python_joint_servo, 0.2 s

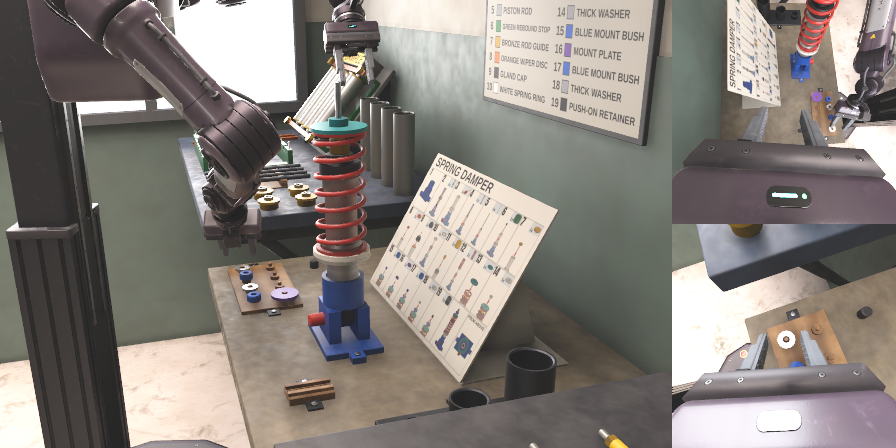R joints 45 14 -115 97 -13 -29 -130, 199 163 67, 0 62 -78, 100 0 0, 47. L joints 91 75 -82 112 -70 28 -128, 455 217 411, 8 -58 -81, -99 -13 0, 47. Torso joints 820. Base. Camera 409 -1225 575, 0 95 -31, 100 -1 -3
right.servo_j([0.791, 0.252, -2.004, 1.698, -0.224, -0.512, -2.272])
right.gripper.move(0.047)
left.servo_j([1.588, 1.305, -1.429, 1.954, -1.227, 0.486, -2.229])
left.gripper.move(0.047)
torso.move(0.820)
base.move(0.000, 0.000, 0.000)

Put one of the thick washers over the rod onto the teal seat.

right.servo_j([0.793, 0.258, -2.006, 1.701, -0.221, -0.509, -2.275])
left.servo_j([1.587, 1.300, -1.427, 1.956, -1.224, 0.483, -2.221])
